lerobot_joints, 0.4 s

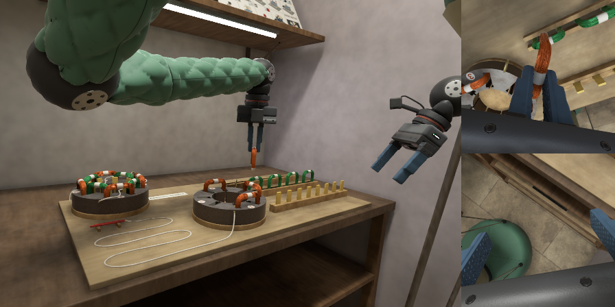R joints -24 23 -3 141 41 -86 -35, 414 -194 994, 27 47 -84, 86 -51 -1, 110. L joints 50 25 -67 101 54 -99 40, 705 -5 1008, 1 0 -100, -44 -90 0, 12. Torso joints 929. Base. Camera -12 406 1115, 89 -42 -15, -42 -91 6
{"right_j1.pos": -23.6, "right_j2.pos": 22.5, "right_j3.pos": -3.1, "right_j4.pos": 141.1, "right_j5.pos": 40.9, "right_j6.pos": -86.3, "right_j7.pos": -34.9, "right_grip.pos": 100, "left_j1.pos": 49.5, "left_j2.pos": 24.7, "left_j3.pos": -67.0, "left_j4.pos": 100.9, "left_j5.pos": 54.1, "left_j6.pos": -98.7, "left_j7.pos": 39.8, "left_grip.pos": 11, "t1.pos": 929.4, "forward.pos": 0.0, "left.pos": 0.0, "turn_left.pos": 0.0}

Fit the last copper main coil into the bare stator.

{"right_j1.pos": -23.6, "right_j2.pos": 22.5, "right_j3.pos": -3.1, "right_j4.pos": 140.9, "right_j5.pos": 40.9, "right_j6.pos": -86.2, "right_j7.pos": -35.0, "right_grip.pos": 100, "left_j1.pos": 43.6, "left_j2.pos": 33.7, "left_j3.pos": -62.9, "left_j4.pos": 111.2, "left_j5.pos": 53.7, "left_j6.pos": -100.1, "left_j7.pos": 55.2, "left_grip.pos": 0, "t1.pos": 930.7, "forward.pos": 0.0, "left.pos": 0.0, "turn_left.pos": 0.0}
